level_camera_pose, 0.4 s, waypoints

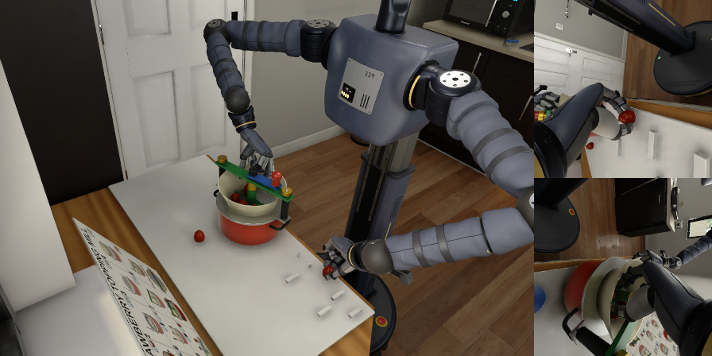R -2 679 922, -26 84 -47, 95 14 -28, 40, tips 15 19 125, 24 74 126, 6 73 125, -10 42 62, -22 40 56. L 215 796 697, -46 88 8, -16 0 -99, 24, tips 15 -26 125, 23 -66 126, 6 -64 126, -10 -40 66, -21 -39 59. Camera 827, 4 59 81, 100 -6 0
R499670481474584453595514472040t500500500i500500500m500500500r500500500l500500500 L554699424454588508484500401024t500500500i500500500m500500500r500500500l500500500

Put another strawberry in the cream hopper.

R500653481474585455595513471040i500501500r500500503l500500502 L554699424454588508484500401008t501494499i500502499m500501499r500500497l500500497
